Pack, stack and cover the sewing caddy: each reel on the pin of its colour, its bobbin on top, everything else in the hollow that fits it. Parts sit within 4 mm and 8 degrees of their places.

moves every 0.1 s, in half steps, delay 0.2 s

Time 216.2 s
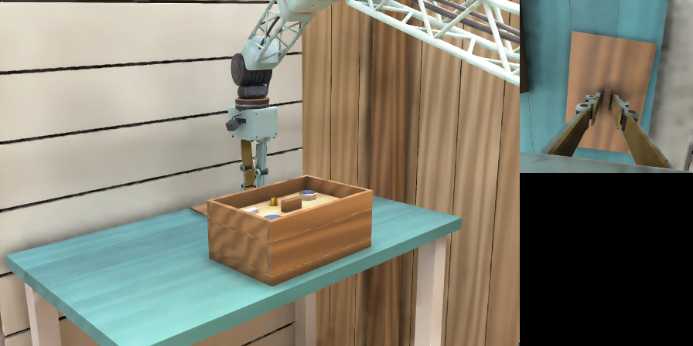C513 R494608637500600500441500580030e539471541

hold
hold
R500496500
R500484498
R500464498
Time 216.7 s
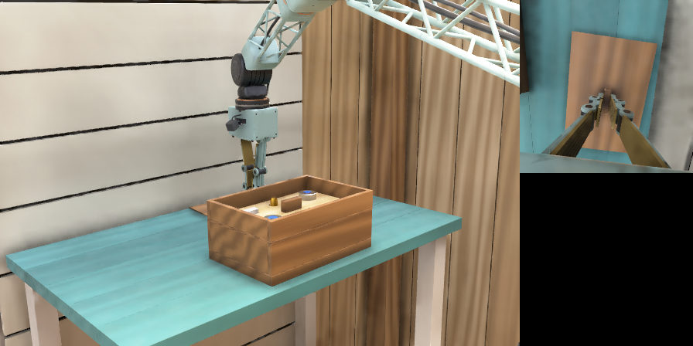C513 R494608637500600500441500580015e539471541

R503440491500498500500
R505424481
R507416468500498500500
R511416456
R515426445498498498500
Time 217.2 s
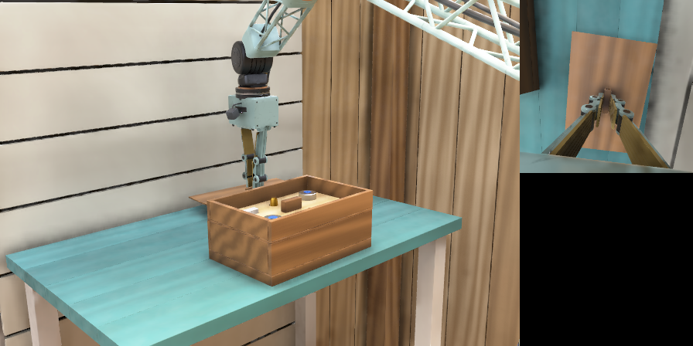C513 R494599635500600501440499580015e540462538

R516434437496498499500
R518440428496498499500
R520446426496498499500
R521452421
R521460419495498497500
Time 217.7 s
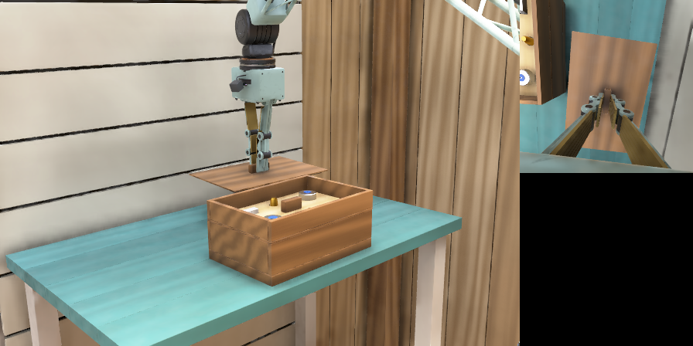C513 R498579619499600502438498579015e544432524

R520466415495498497500
R520470413
R522474413496498499500
R522478413
R524482411494498499500
